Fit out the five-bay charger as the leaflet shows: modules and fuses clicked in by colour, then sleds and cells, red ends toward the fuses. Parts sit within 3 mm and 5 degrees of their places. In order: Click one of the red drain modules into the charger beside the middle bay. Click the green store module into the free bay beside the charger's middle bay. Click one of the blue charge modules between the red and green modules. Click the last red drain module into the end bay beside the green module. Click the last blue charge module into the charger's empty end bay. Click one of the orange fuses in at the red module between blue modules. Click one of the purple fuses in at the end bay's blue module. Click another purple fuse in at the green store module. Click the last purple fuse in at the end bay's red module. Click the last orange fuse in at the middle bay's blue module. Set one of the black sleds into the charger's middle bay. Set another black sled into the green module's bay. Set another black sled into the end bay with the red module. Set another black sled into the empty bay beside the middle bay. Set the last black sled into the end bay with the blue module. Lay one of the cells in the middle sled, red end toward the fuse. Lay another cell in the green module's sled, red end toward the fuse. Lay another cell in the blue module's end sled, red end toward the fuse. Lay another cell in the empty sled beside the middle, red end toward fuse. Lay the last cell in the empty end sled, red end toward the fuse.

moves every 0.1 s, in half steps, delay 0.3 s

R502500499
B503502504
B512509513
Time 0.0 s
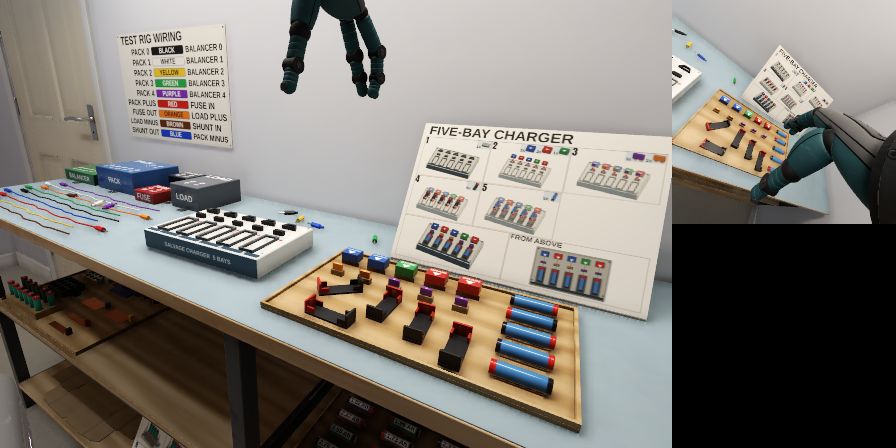C519 R498496346500600500574500567081t513490603i518589604m503590605e437450261

B524518525
B536527537
B544533546
B549538552
B550539554
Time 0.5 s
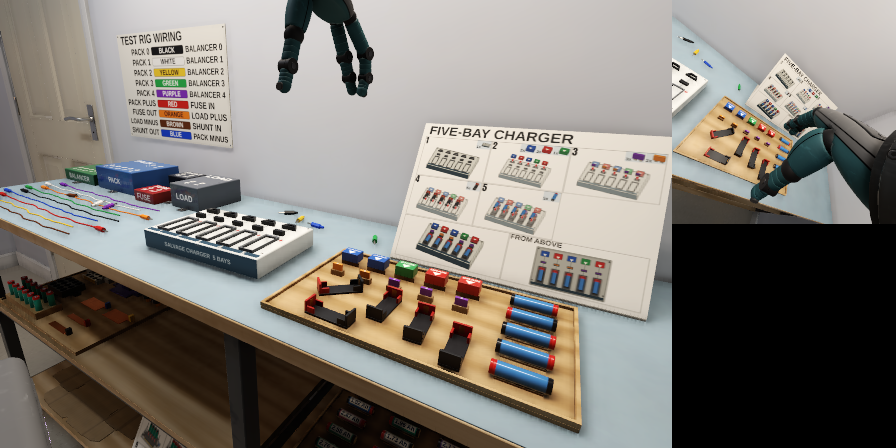C519 R495496360500600500570500572081t513490603i518589604m503590605e439450272

B548538553
B543534547
B536528538
B525519527
B513509514
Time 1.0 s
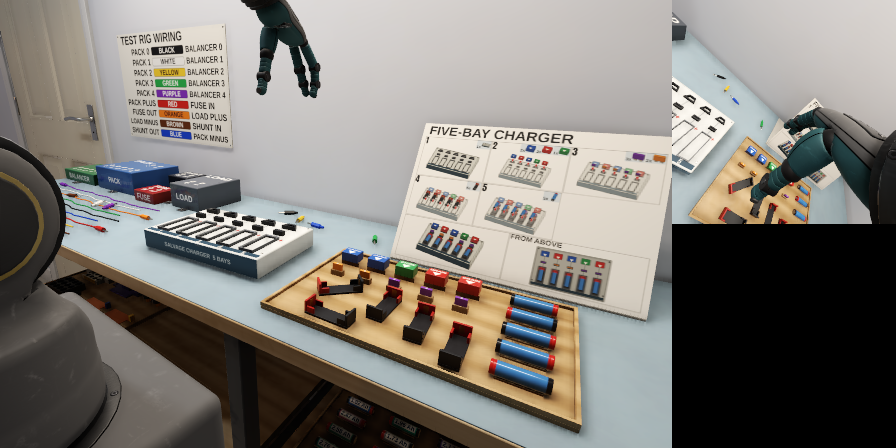C519 R478496402500600500556500583081t513490603i518589604m503590605e439450304

hold
hold
hold
hold
hold
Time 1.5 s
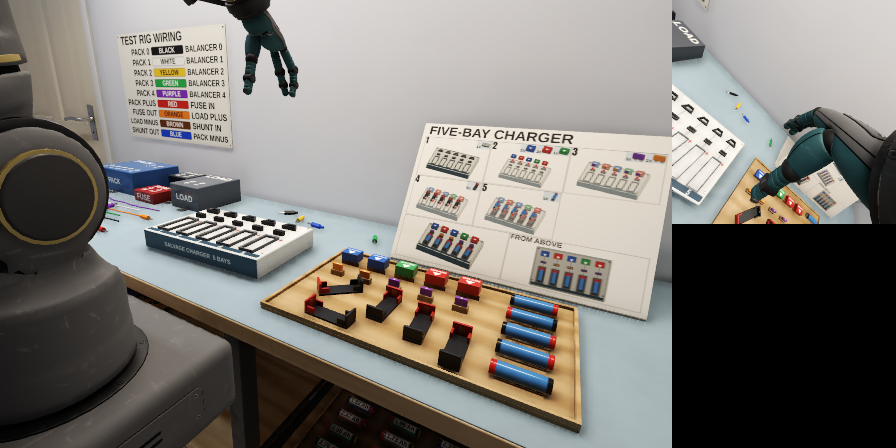C519 R472496412500600500552500586081t513490603i518589604m503590605e438450313

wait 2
R503504501
R503516501e500516500
R502532499e500532500
R502550499e500548500
R500564500e500556500
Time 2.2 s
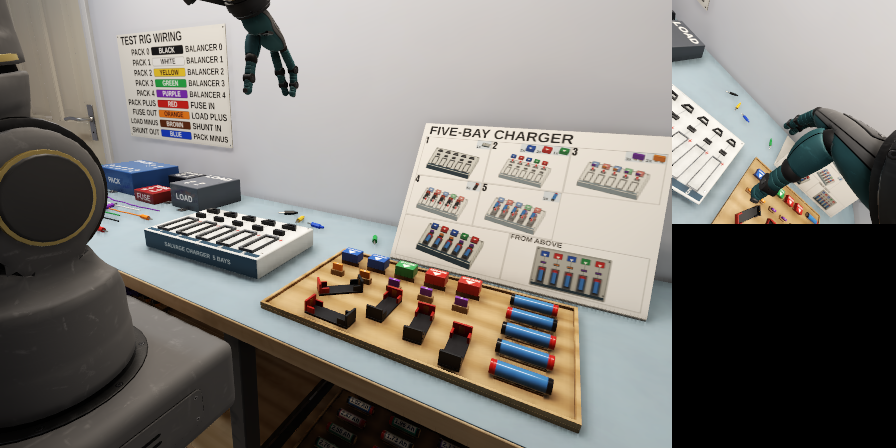C519 R472496412500600500552500586081t513490603i518589604m503590605e438451313

R501568502e500558500
R503566501e500558500
R503560501e500558500
R502558499e500558500
R502556499e500558500
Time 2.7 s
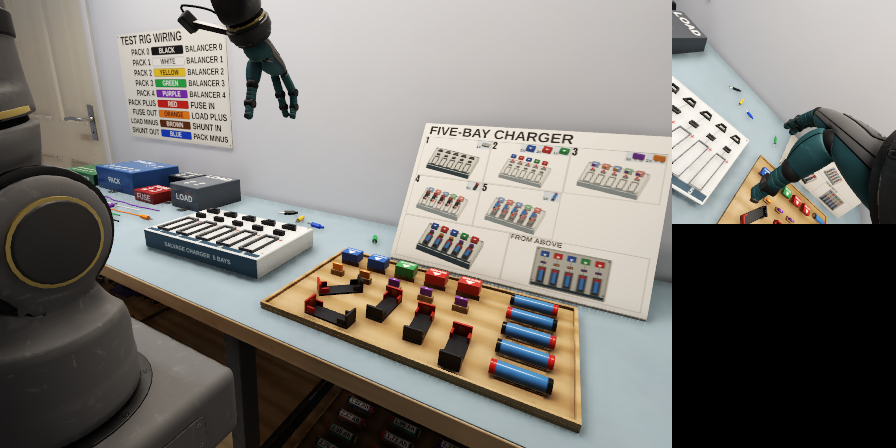C519 R472507412500600500551500586081t513490603i518589604m503590605e438461313

R502556499e500558500
R502556499e500558500
R503558501e500558500
R501556502e500558500
R501554502e500558500
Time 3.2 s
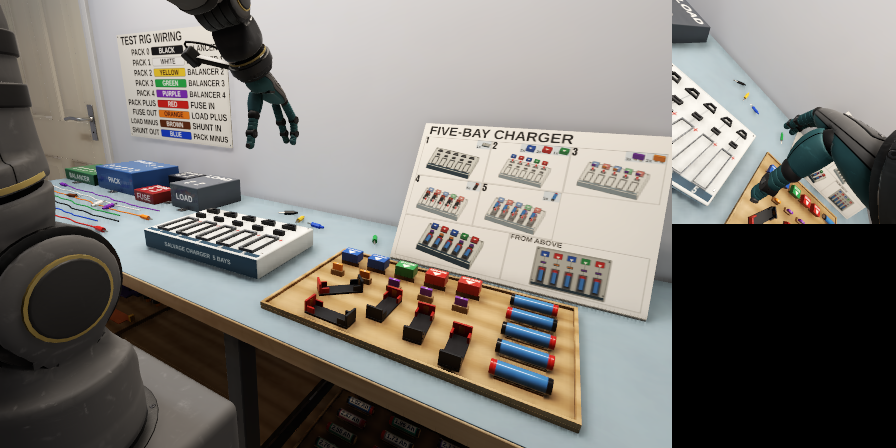C519 R472519412500600500552500586081t513490603i518589604m503590605e438472313

R500544500e500558500
R502530499e500544500
R502516499
hold
hold
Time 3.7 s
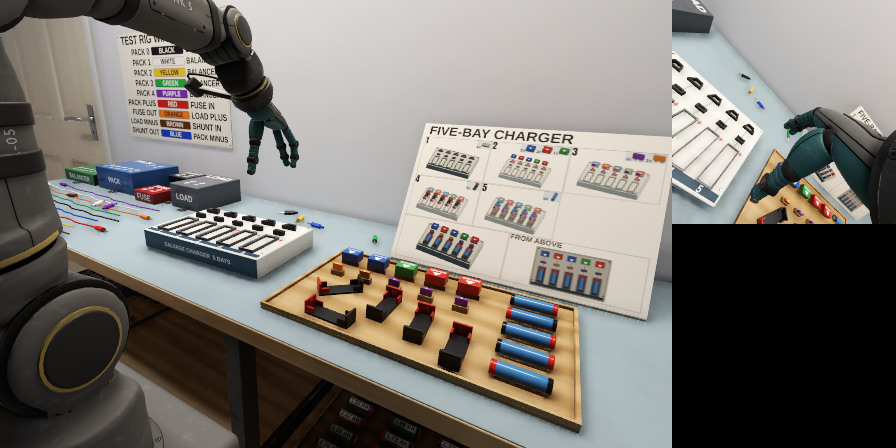C519 R472528412500600500552500586081t513490603i518589604m503590605e438483313

hold
R526508503t500503501i500497501m500497500
R554514505t500509501i500491501m500491500
R595526508t500512501i500489501m500488500
R622534505t500512500i500488500m500488500
R644540499t500511500i500490500m500488500
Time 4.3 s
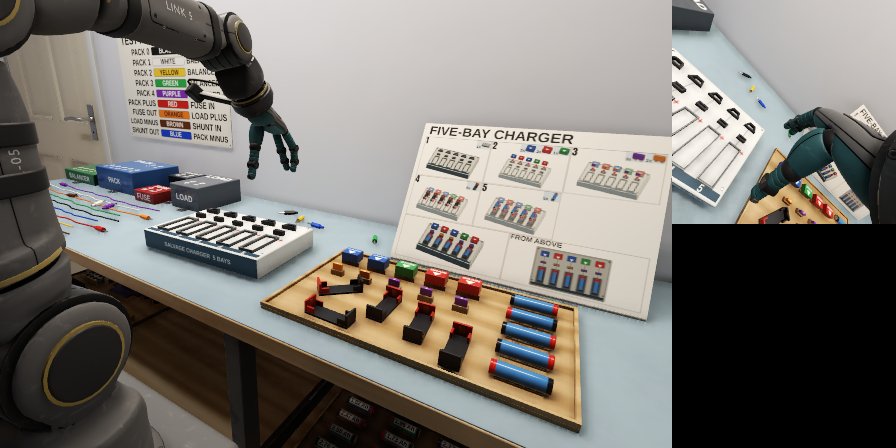C519 R473529412500600500551500586081t513491604i518588605m503588605e439484314

R654542492t500511500i500489500m500488500
R656544482t500503500i500499500m500499500
R656544473t501514499i500493500m500497500
R653546462t500501500i500498500m500498500
R649550455t500504500i500496500m500495500
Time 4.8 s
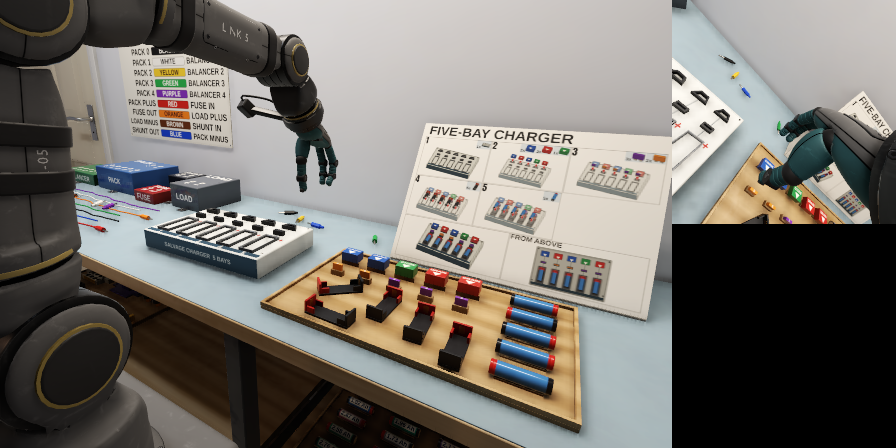C519 R497536412500600500551500586049t513508605i518570606m503570605e445484323

R643556446i500497500m500495500
R636564441t501517497i500489498m500495499
R626576435500502500500t500501500i500498500m500498500
R614586436i500501500
R587590447
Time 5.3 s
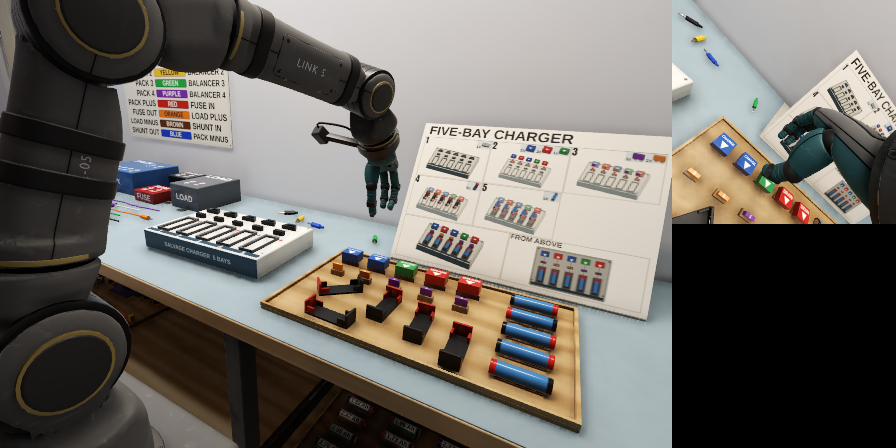C519 R525545404500600500551500586040t513514605i518566606m504566605e456488332

R559586461
R532562478
hold
hold
hold
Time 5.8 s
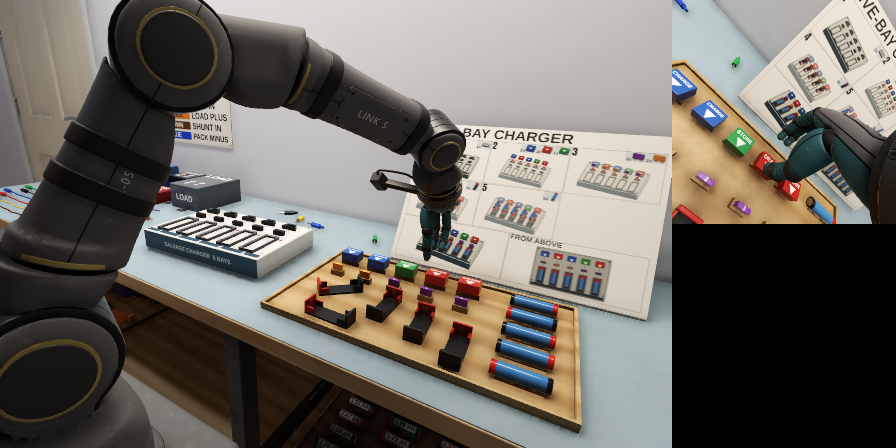C519 R544561394500600500552500585037t513515605i518564605m504565605e467493335

hold
R500500500
hold
R502508499
R503514501
R503522501
R503524501
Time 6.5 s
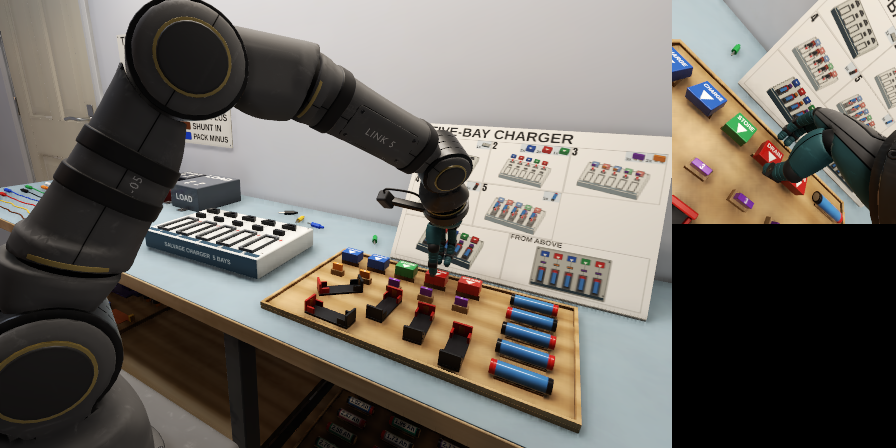C519 R545564393500600500552500585037t513515605i518564605m504565605e468493335

R500522500
R500518500
hold
hold
hold
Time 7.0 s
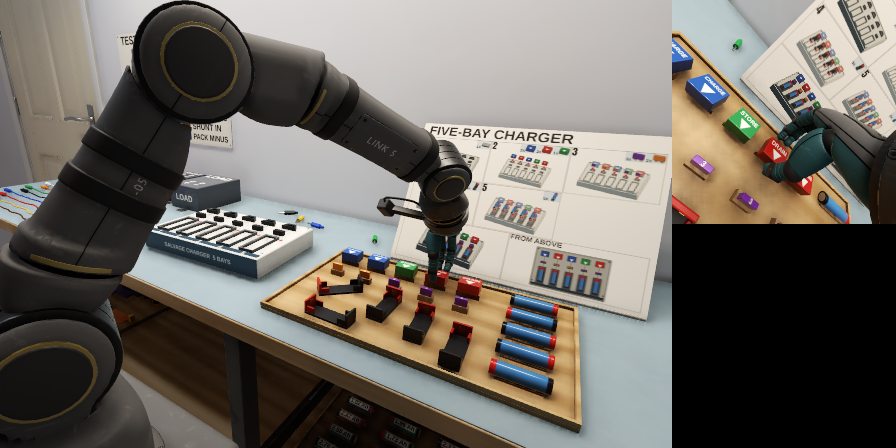C519 R545568393500600500552500585037t513515605i518564605m504565605e469494335

hold
Rt500503500i500497500m500497500
Rt500508500i500491500m500491500
Rt500512500i500488500m500488500
Rt500503500i500498500m500499500
Rt500509498i500495499m500498499
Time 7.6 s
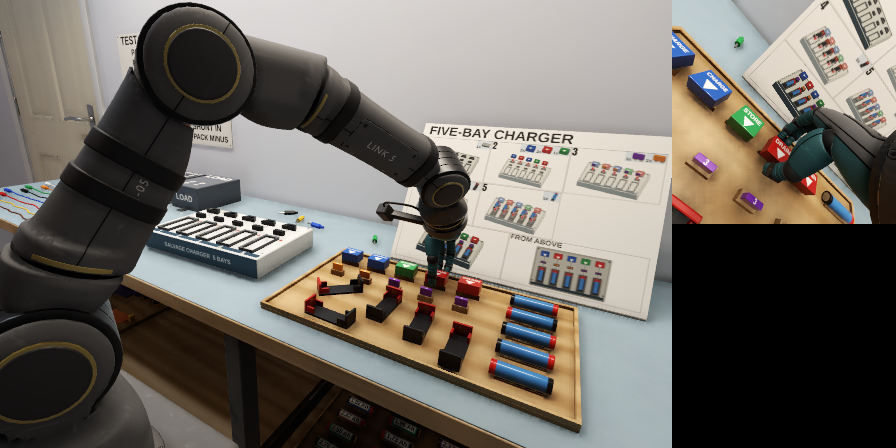C519 R545569393500600500552500585035t513516605i518563605m504563605e469494335

Rt501517495i500491497m500496498
R500496500t502520494i499487496m500493498
R500476500m500494498
R495452504t502519494i499486496m500492498
R475426517
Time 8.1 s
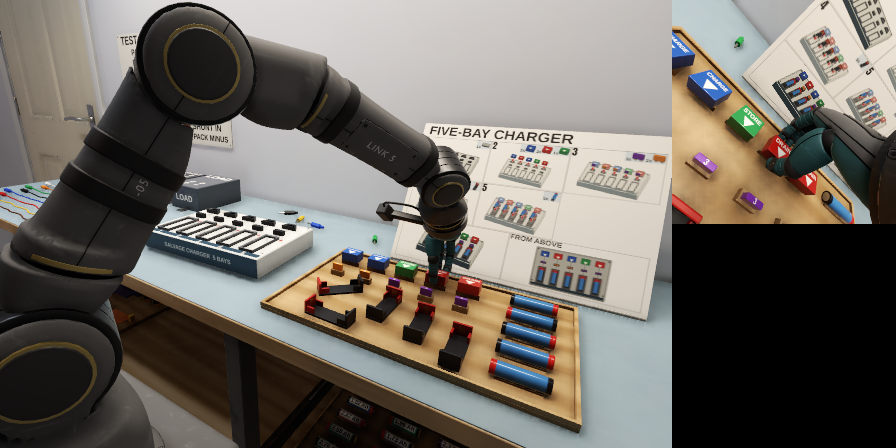C519 R545569393500600500552500585022t513523604i518557605m503557605e469494335

R447410532500498500500
R416414552
R392430566
R375452576500498500500
R367468580
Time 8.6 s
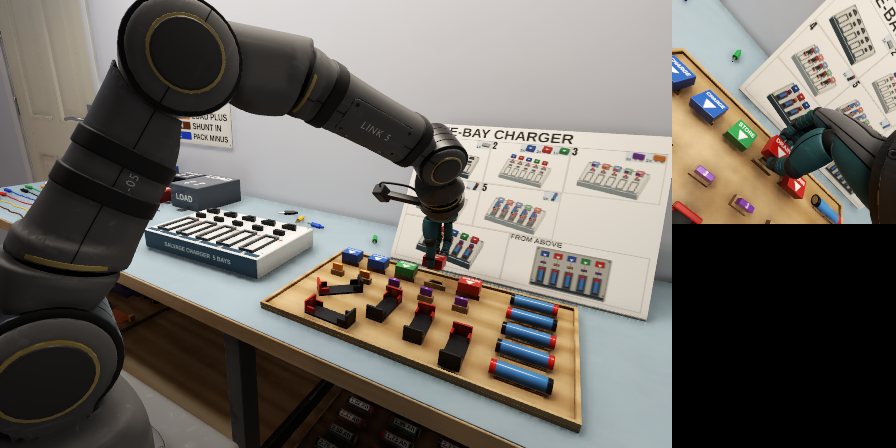C519 R541558396500600500552500585021t513523604i517556605m503556605e463491334

R364482581500496500500
R364490581
R362494582
R362498582
R362500582501498502500
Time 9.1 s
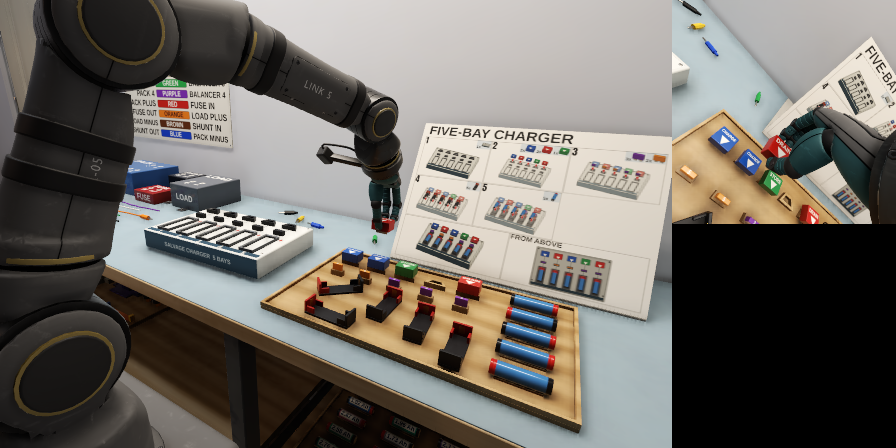C519 R517550410500600500551500586021t513523604i517556605m503556605e452487332

R364500581501496502500
R362500582
R362500582
R362500582500498500500
R362500582
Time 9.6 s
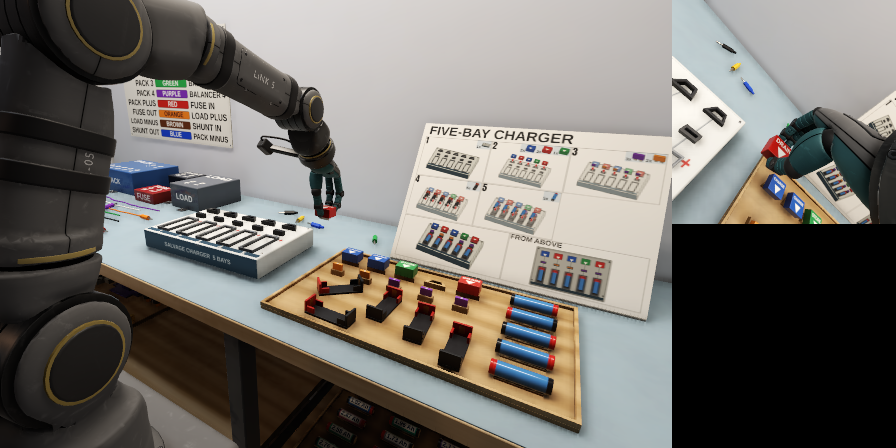C519 R491550426500600500549500587021t513523604i517556605m503556605e447487334

R363500584502498499500
R365500583503498501500
R364506581503496501500
R369514579
R391530564
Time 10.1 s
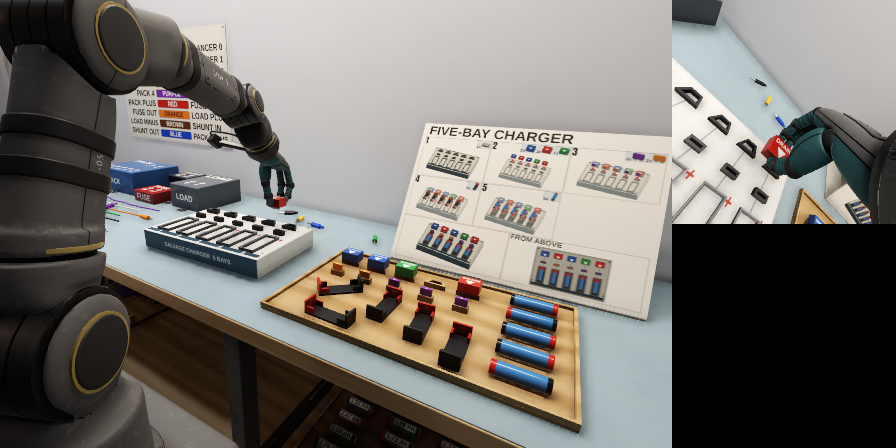C519 R464550442500600500548500588021t513523604i517556605m503556605e442490343

R422544546500498500500
R455538526
hold
hold
R500502500
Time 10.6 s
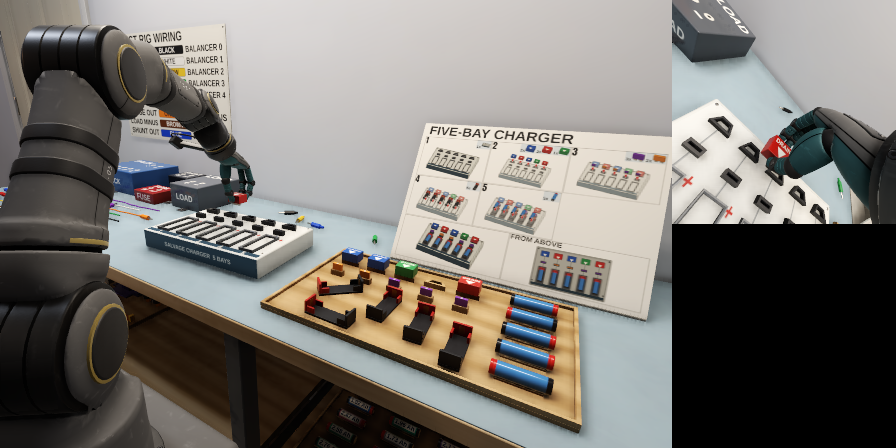C519 R443555456500600500546500589021t513523604i517556605m503556605e436496354

hold
hold
hold
hold
R504498498t501520493i500487496
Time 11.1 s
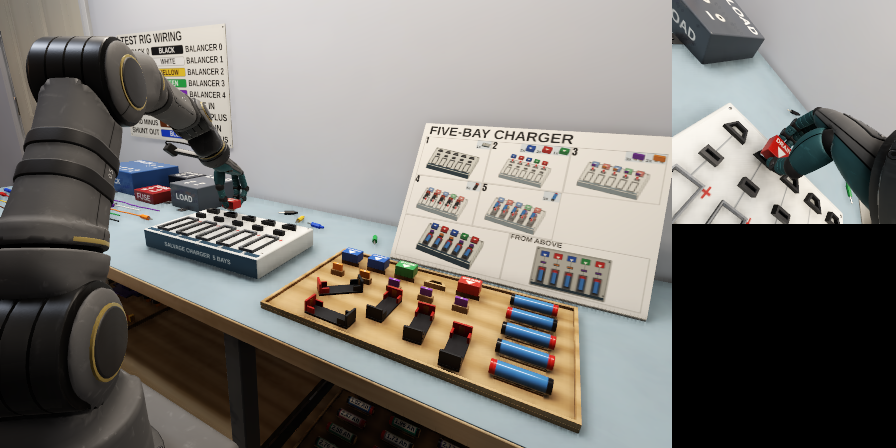C519 R441557457500600500546500589021t513523604i517556605m503556605e436497354

hold
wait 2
R502500499502502499500
R501504497503502496500
R501508497
R501510497501502497500
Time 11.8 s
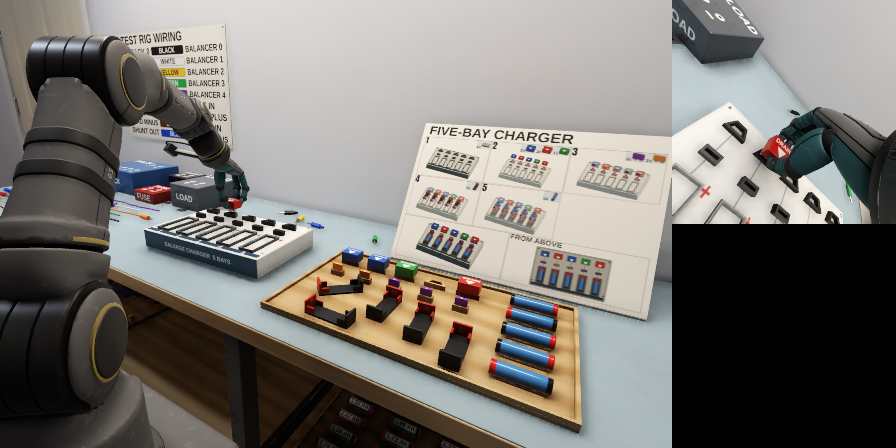C519 R441557456500600500546500589021t512523604i518556605m503556606e436497354

R502512499
R502512499
hold
hold
hold
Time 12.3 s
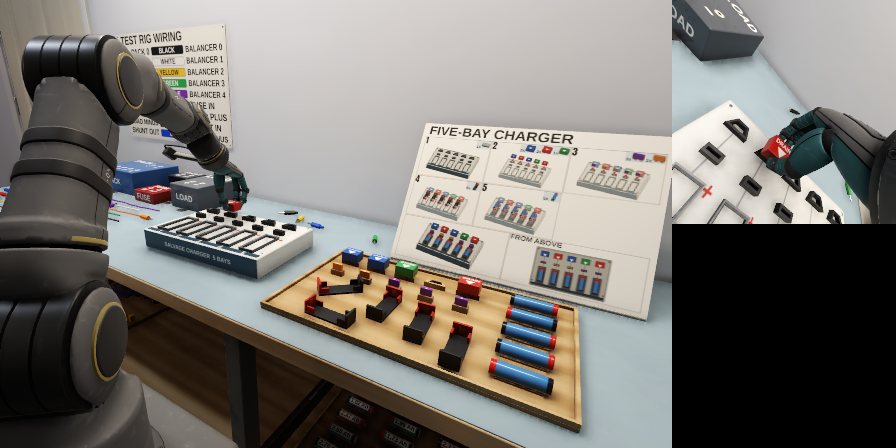C519 R441558456502600501547498588021t512523604i518556605m503556606e435497354

R503510501t502524491i499484494m501491496
R503514501t505536482i499476489m501486494
R503520501t506541477i499472487m501485493
R502524499t506542476i500472487m500484493
R504530498
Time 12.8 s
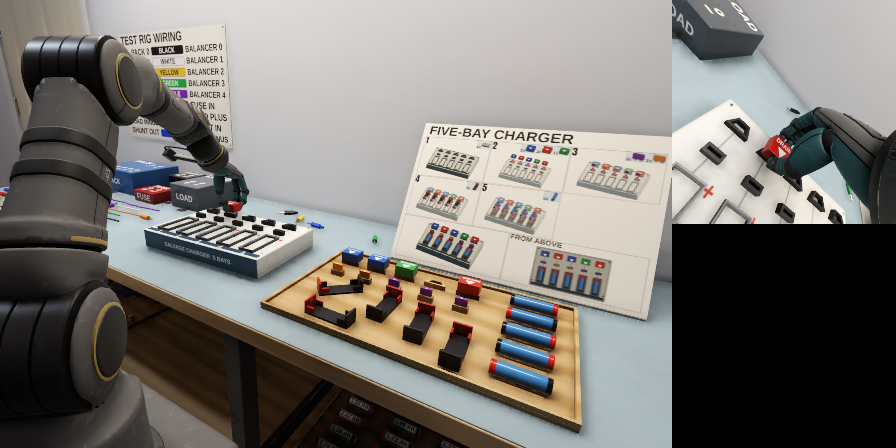C519 R441559456502600502547498588020t512523604i517555605m504556605e435497354

R504536500
R506536499
hold
R504516500
R504504500
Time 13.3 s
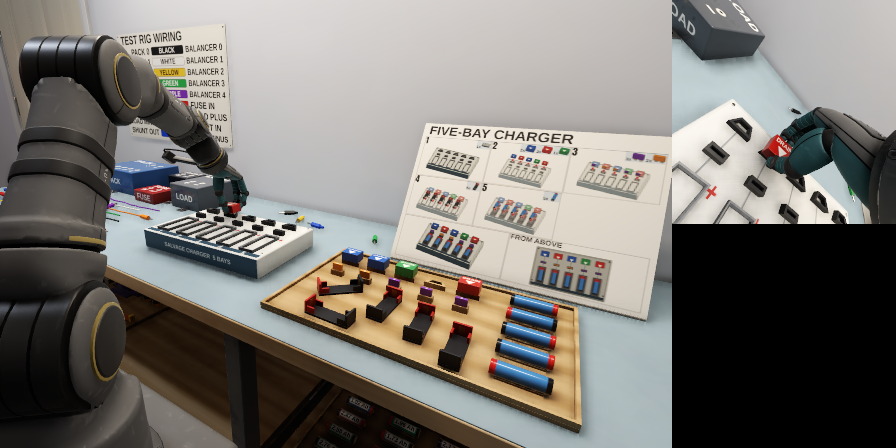C519 R441561456502600502547497588019t513524604i516555605m502555605e435497355

R504502500
hold
hold
hold
Rt504533485i500479492m501489496
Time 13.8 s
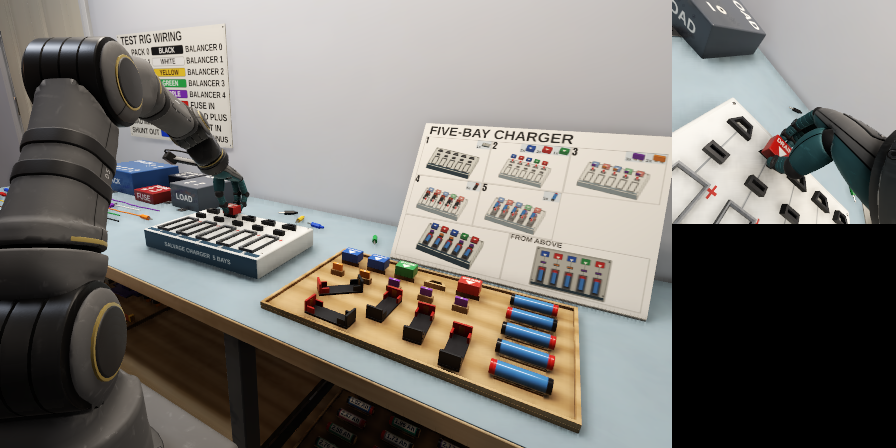C519 R441560456502600501547498588019t513524604i516555605m502556605e435497355

R504502500t501512497i500492498m501496499
R504502498t500499500i500501500m500501500
Rt500499500
Rt500499500i500502500m499502500
R503500496t500499500i500502500m500502500
R503494496t500494500i500506500m500506500
R501486497t500490500i501509500m501508500
R502470499t500493500i501507500m501506500
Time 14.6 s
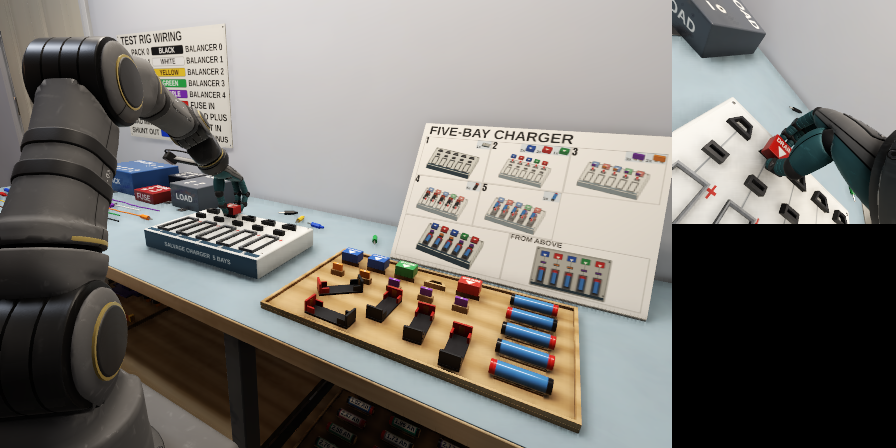C519 R441560456502600501547498588025t513521605i516558605m502558605e435497355

R505456497t500497500i501502500m501502500
R528446484
R557442466
R592456447500502500500
R618472432
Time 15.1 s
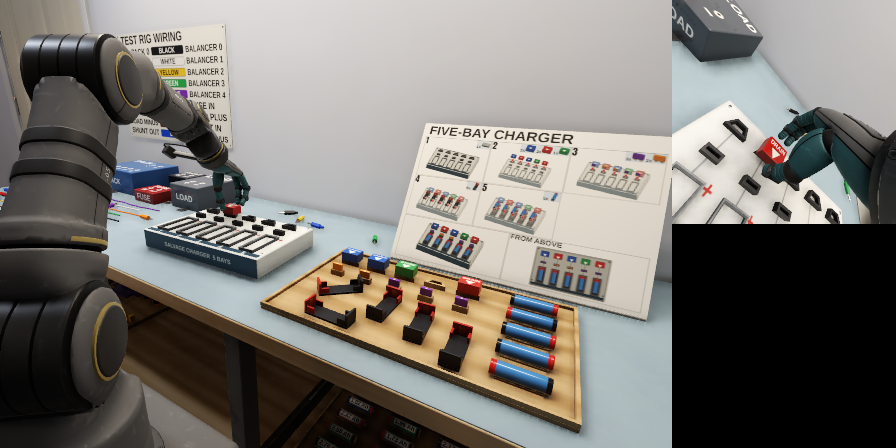C519 R442555456502600501547498588039t513513605i517565605m503565605e435496353

R632486423
R638494418498502501500
R639498415499504503500
R640500417
R640500417
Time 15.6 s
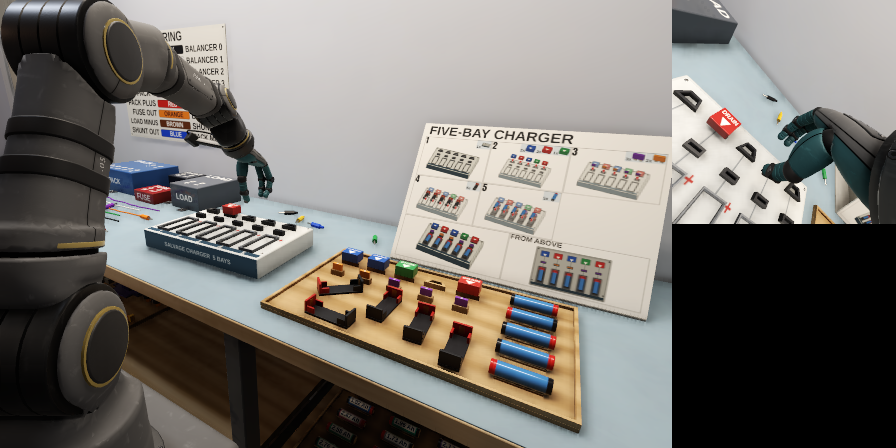C519 R462549443502600501548498588038t513514605i517565605m503564605e442489342

R640498417498502501500
R640498417
R640500417500504500500
R640502417
R640506417500504500500
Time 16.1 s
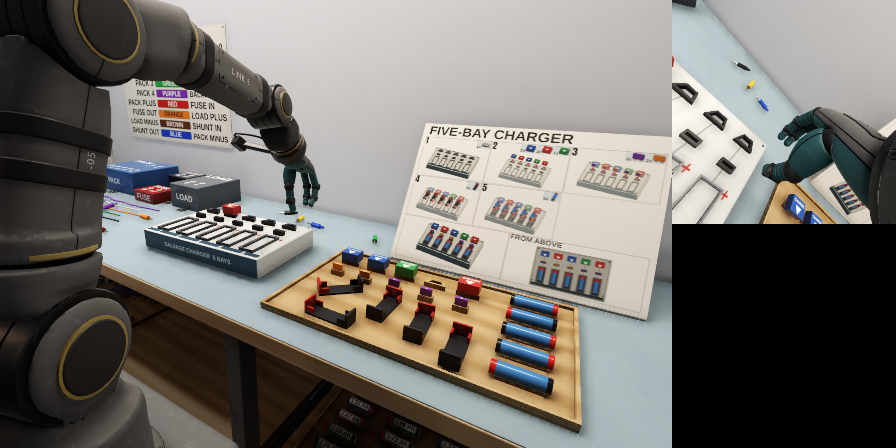C519 R488549427501600501549499587038t513514605i517565605m503564605e447486333

R640512417
R638520418498502501500
R634534419
R626550426
R598564441500502500500
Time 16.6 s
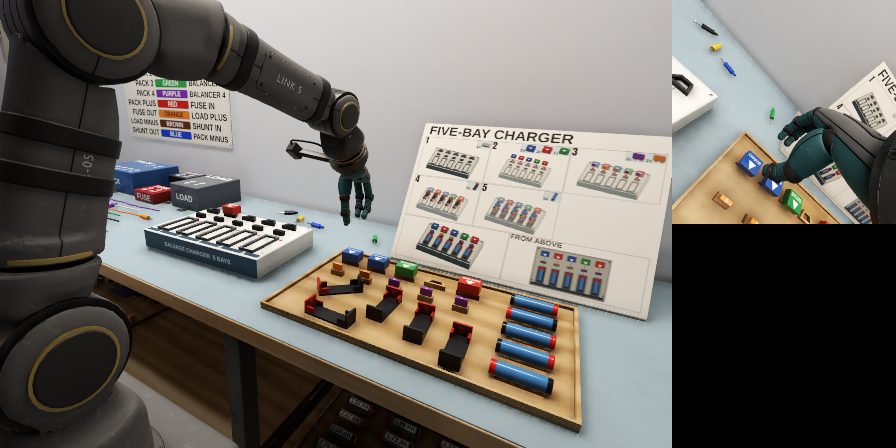C519 R515551412500600501551499586038t513514605i517565605m503564605e452487331

R569570460
R538554477
R519532489499502498500
hold
hold
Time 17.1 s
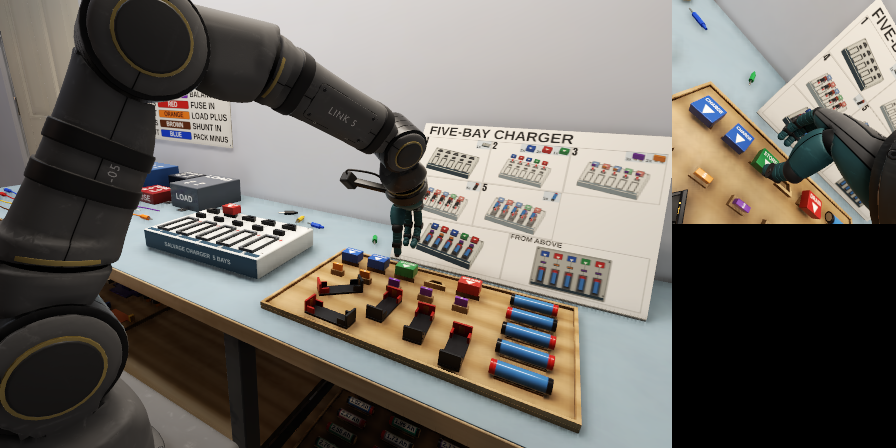C519 R533562401500600500552500585038t513514605i517565605m503564605e461490334

R500502500
hold
R500502500
R498508501
R496518502
R496526502
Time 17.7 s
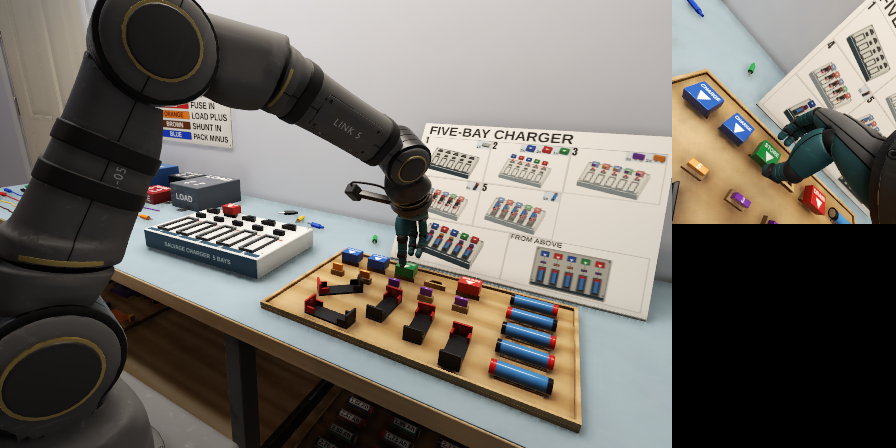C519 R534563400500600500553500585038t513514605i517565605m503564605e462490334

R498530501
R500526500
R502520499
R502512499500498500500
hold
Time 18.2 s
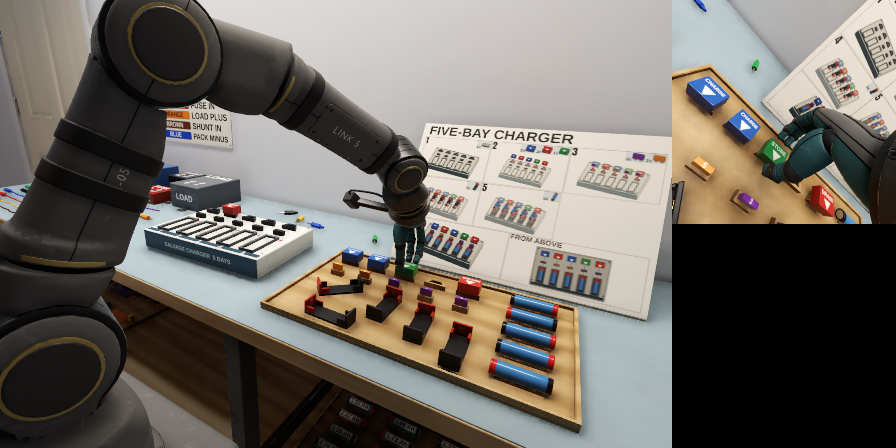C519 R533568400500600500553500585038t513514605i517565605m503564605e463491335

hold
hold
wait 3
R499500503
hold
hold
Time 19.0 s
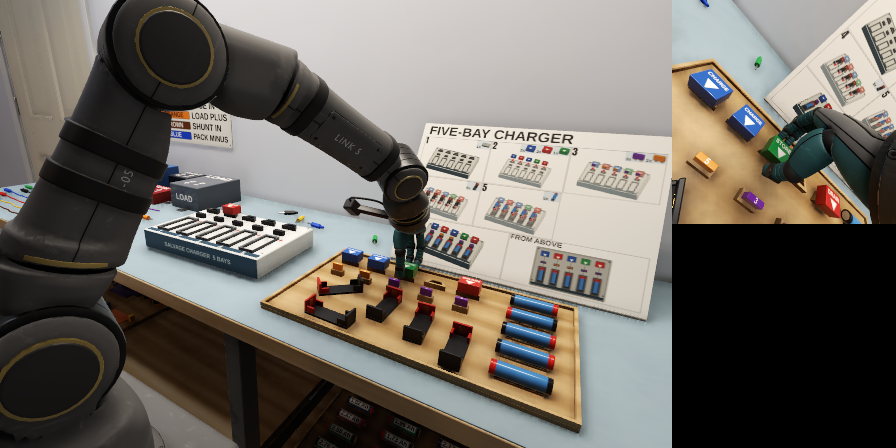C519 R533569400500600500552500585038t513514605i517565605m503564605e463491335

R500500500
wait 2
Rt500507500i500494500m500494500
Rt500512500i500489500m500489500
Rt500512500i500488500m500488500
Rt500504499i500498499m500499499
Rt501510497i500496498m500499498
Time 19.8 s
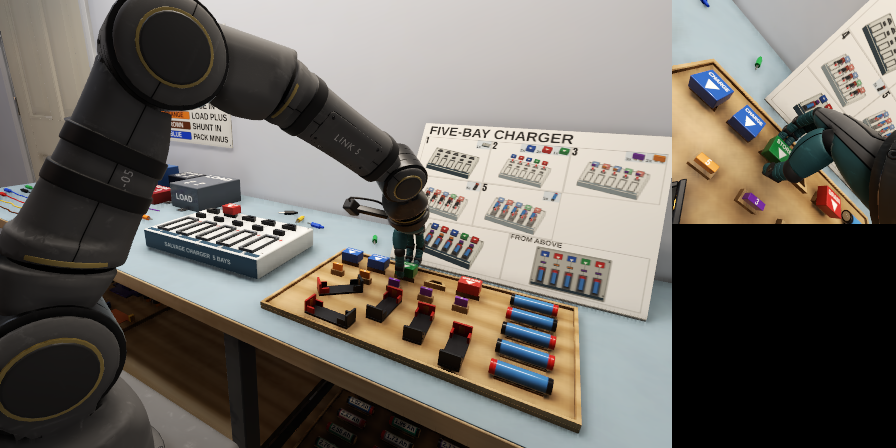C519 R533569401500600500552500585029t513518605i517560605m503560605e463491335

Rt501518494i500492497m500497498
Rt502520494i500488497m500494498
Rm500493498
R501488502i499487496
R500468500
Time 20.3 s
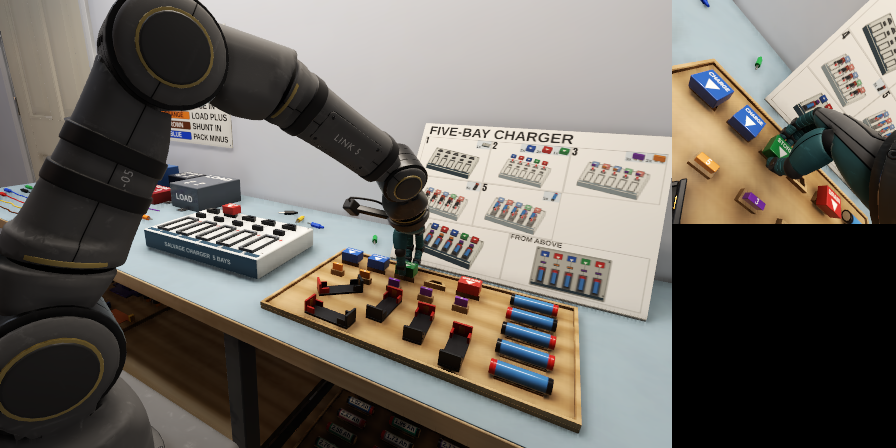C519 R533569400500600500552500585021t513523604i518557605m503557605e463491335

R488440508
R466416521
R437410539500498500500
R410418557
R389438569500496500500
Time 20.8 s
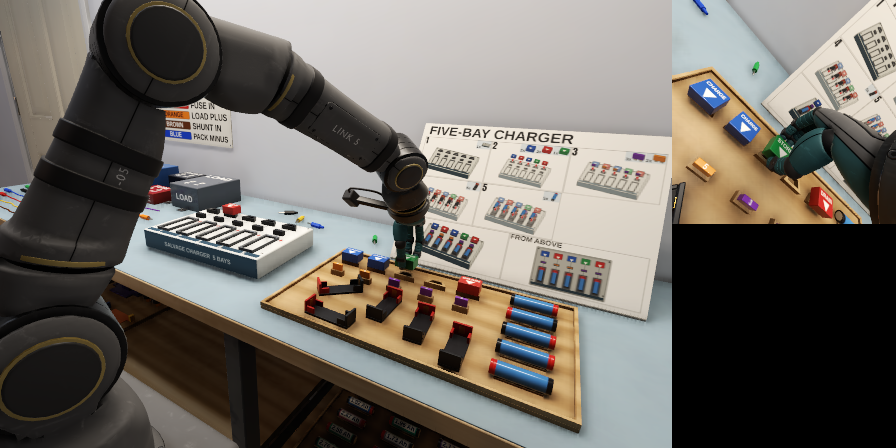C519 R532563401500600500552500585021t513523604i517556605m503557605e461490334

R379458576
R372474580500496500500
R371484582500496500500
R368492581501496502500
R368496581501496502500
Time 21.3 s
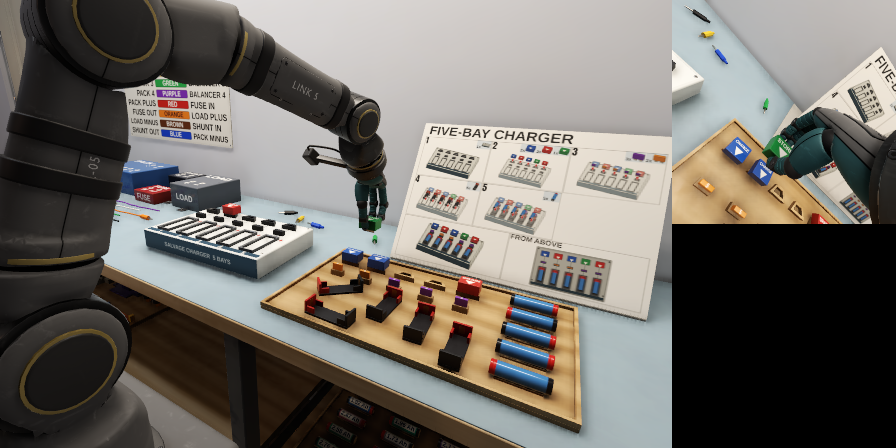C519 R512551414501600500550500586021t513523604i517556605m503557605e452487332

R368498581501496502500
R369500583500496500500
R369504583500496500500
R368510581
R385524571501496502500
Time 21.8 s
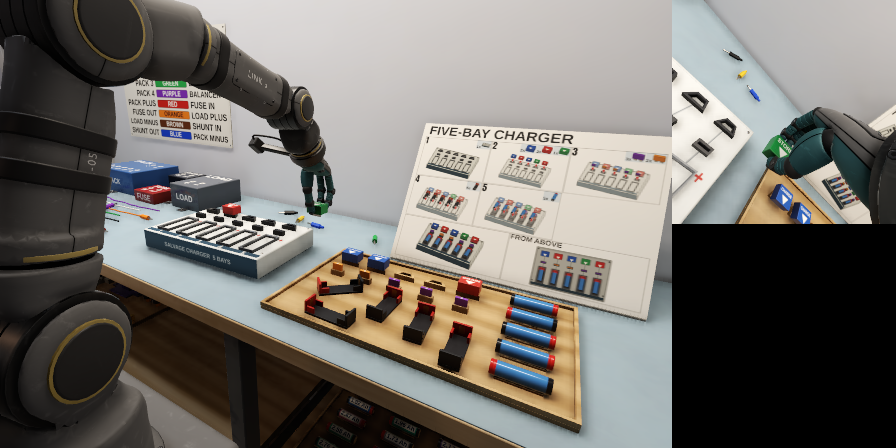C519 R487550430500600500548500588021t513523604i517556605m503557605e447487335

R413540553
R446544535
R471532518
R488518508
hold
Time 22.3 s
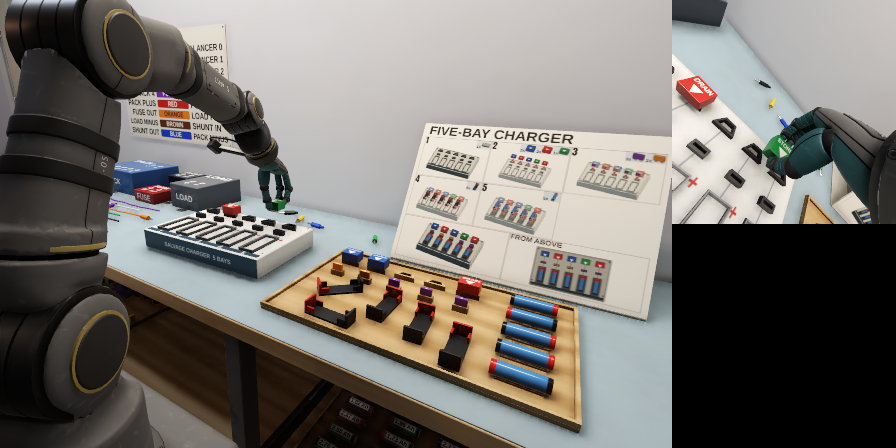C519 R466555443500600500546500589021t513523604i517556605m503557605e443490343

hold
Rt501519494
hold
hold
hold
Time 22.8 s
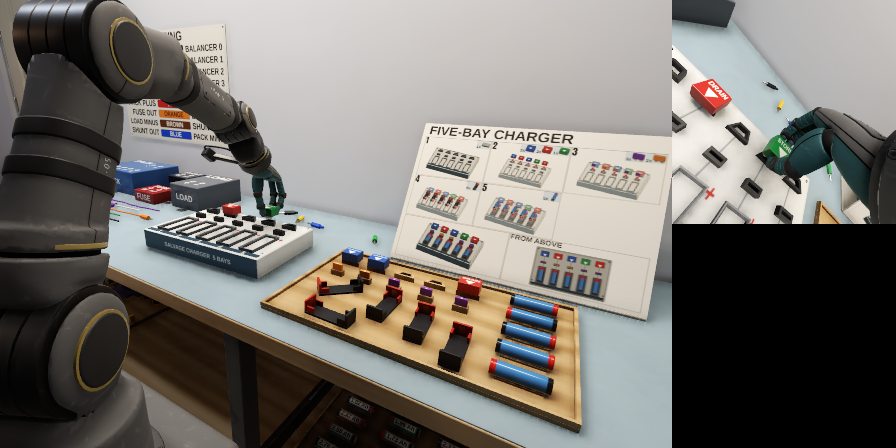C519 R464557444500600500546500589021t513523604i517556605m503557605e443490344

R504498498
hold
R504498498499500498500
hold
hold
R502500499500500500500
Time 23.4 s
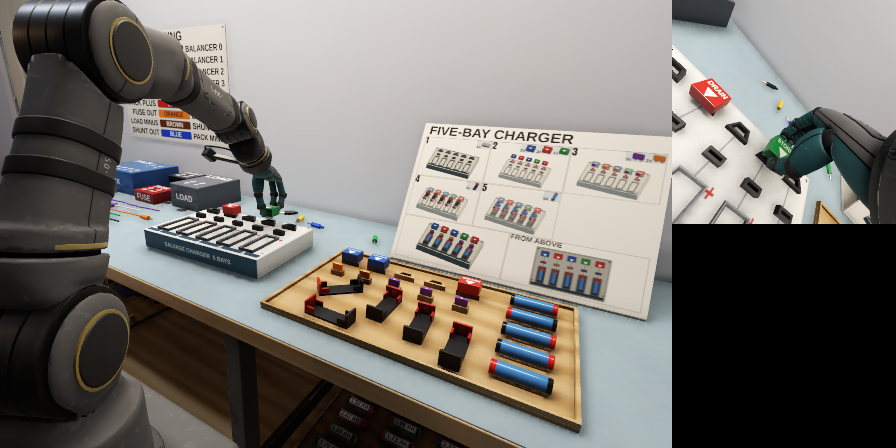C519 R465557444500600500546500589021t512523604i517556605m503557605e443490344

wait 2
R502502499
R502506499503502501500
R502508499
R502510499
R500512500
R500514500
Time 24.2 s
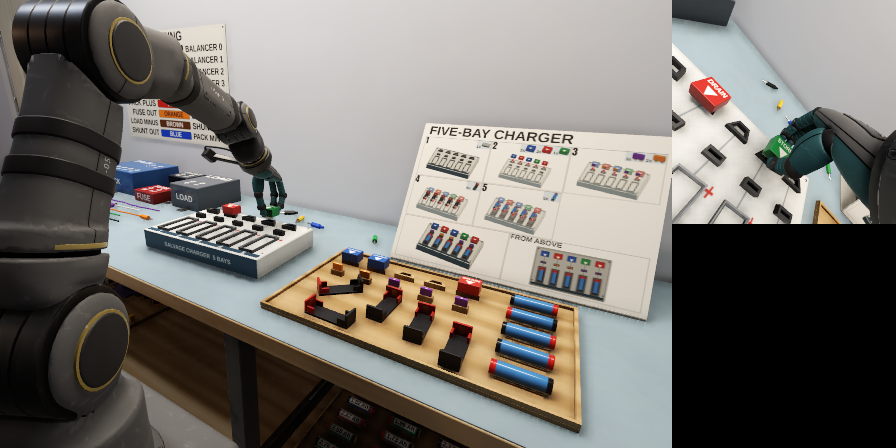C519 R465558444500600500546500589021t512523604i517556605m503557605e443490344

hold
hold
hold
R502510499t502523491i500485495m501492497
R502514499t504535482i500477490m501487495
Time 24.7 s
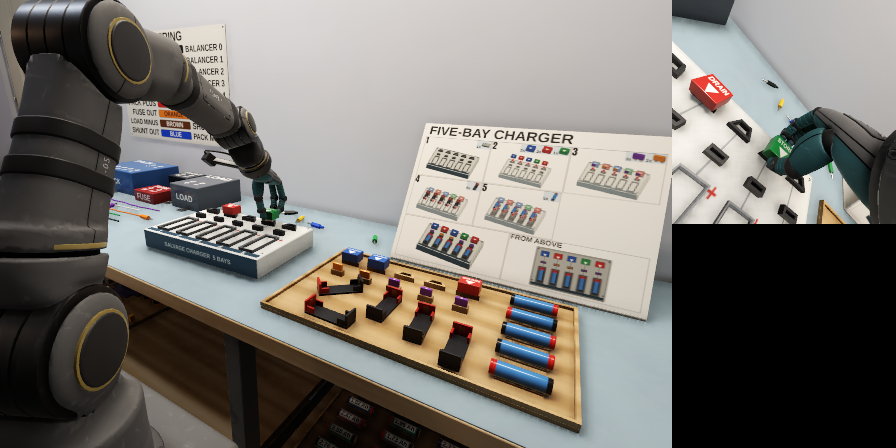C519 R465559444500600501547499588021t512523604i517556605m503557605e443490344

R502520499t505540477i499473488m501486494
R502526499t506541477m500484494
R500532500t507541476
R500536500
R503538501
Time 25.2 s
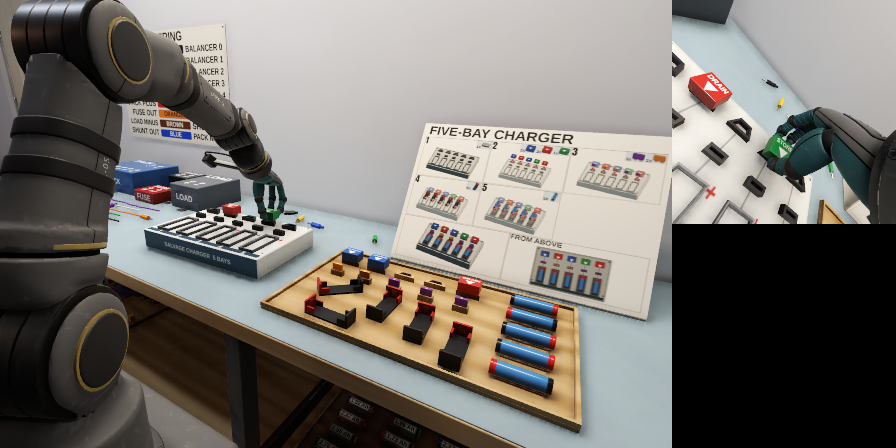C519 R465559444500600502547498588019t511524604i521554604m504556604e443490344

R501536502
R501516502
R500504500
R500502500
hold
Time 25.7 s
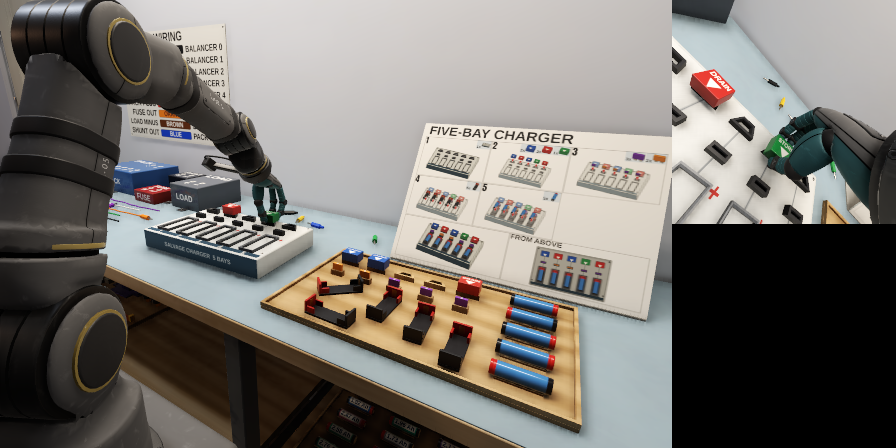C519 R465561444500600502547498588019t512524604i519555605m503556604e442491345

hold
hold
Rt505533485i497479492m501488496
R500502500t501512497i499493498m500496499
Rt500499500i501500500m500501500
Rt501499500i501501500
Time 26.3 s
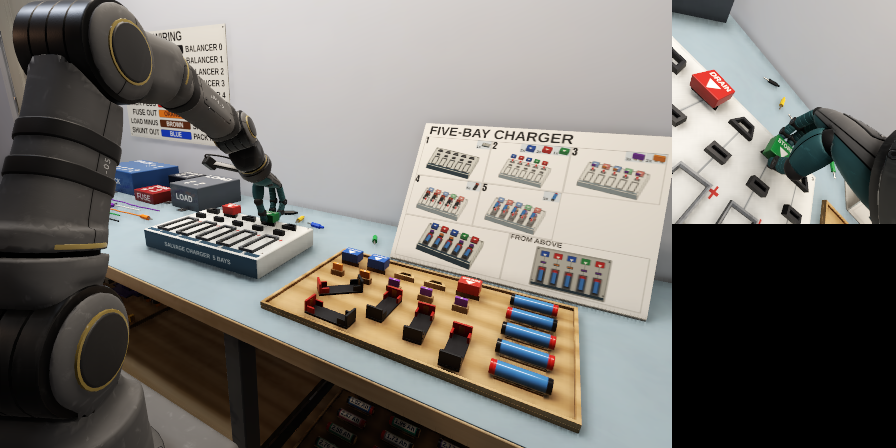C519 R465561444500600501547499588020t512524604i518555605m503556605e442491345

R501502497t501499500i501502500m500502500
Rt500499500i501502500m500502500
R501494497t500494500i501505500m500506500
R501486497t501491500i500509500m501509500
R502470499t501493500i499508500m501506500
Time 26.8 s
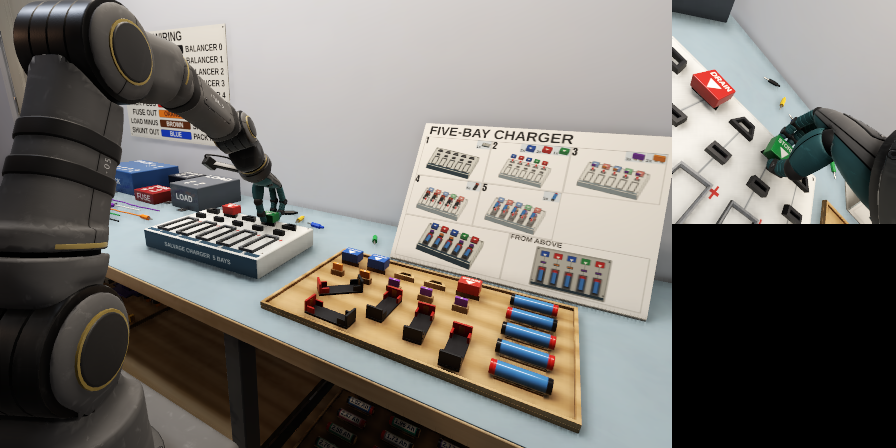C519 R465561443500600501547499588025t512521604i519558605m502559605e443491345

R505456497t501497500i499503500m501502500
R526444485i499499500m500499500
R553442468500502500500
R586454447m500499500
R610472433498504501500
